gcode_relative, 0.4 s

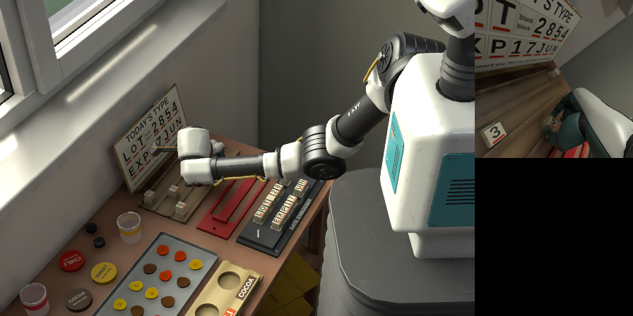R 396 -497 38, -13 1 -99, -10 -100 0, 14, tips 15 26 124, 15 67 125, 6 43 74, -10 40 66, -22 40 59. Base. Camera 333 821 1275, -1 -74 -67, -100 2 -1

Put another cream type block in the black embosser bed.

G91 G1 X-0.5 Y0.3 Z-1.9 A0.0 B0.0 C0.0 S3.9
M100 (thumb) 0.1 3.7 0.0
M100 (index) 0.1 -4.6 0.1
